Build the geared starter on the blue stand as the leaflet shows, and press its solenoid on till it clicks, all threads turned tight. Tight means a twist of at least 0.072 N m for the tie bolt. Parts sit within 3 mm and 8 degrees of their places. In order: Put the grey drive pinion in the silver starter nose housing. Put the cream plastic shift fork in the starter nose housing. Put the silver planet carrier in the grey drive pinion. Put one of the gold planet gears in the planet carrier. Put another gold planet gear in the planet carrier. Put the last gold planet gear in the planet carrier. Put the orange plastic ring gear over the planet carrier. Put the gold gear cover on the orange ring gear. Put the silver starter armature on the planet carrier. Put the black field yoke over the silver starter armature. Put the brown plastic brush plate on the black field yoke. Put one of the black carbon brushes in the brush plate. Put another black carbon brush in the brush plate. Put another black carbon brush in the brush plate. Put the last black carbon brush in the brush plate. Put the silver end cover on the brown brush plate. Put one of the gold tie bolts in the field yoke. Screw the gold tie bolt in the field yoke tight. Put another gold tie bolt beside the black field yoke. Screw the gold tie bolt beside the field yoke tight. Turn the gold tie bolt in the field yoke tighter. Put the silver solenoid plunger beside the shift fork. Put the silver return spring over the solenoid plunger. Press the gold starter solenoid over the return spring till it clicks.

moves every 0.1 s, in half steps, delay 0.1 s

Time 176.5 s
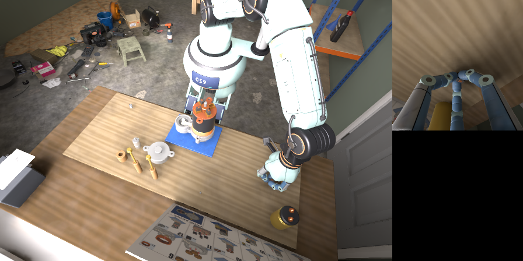C555 R570650311500600500599500486004t500492644i510504646m490504645e546542380

Rt500503499m511497495
hold
Ri488498494m512498494
Ri487498494
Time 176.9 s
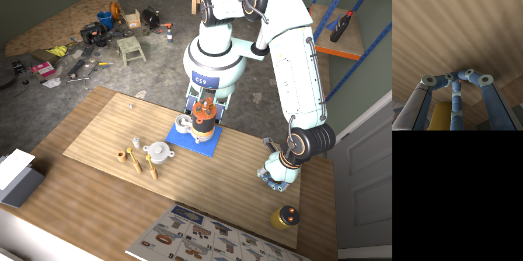C555 R570650311500600500599500486003t500493645i510504646m490504646e546542380

R498498501
R493482505500508500500i488498494
R487466512500520500500t500502499
R471450529500544500500m512498494
R453438543500568500500i487498494
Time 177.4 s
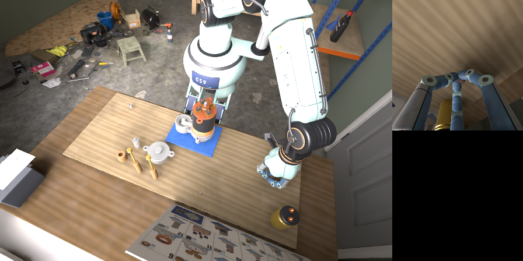C555 R568645312500600500597500475003t500493645i510504646m490504646e545539382

R442432554500586500500
R437432558502594499500t500501499
R435434559502596499500m512499494
R434432561502598499500
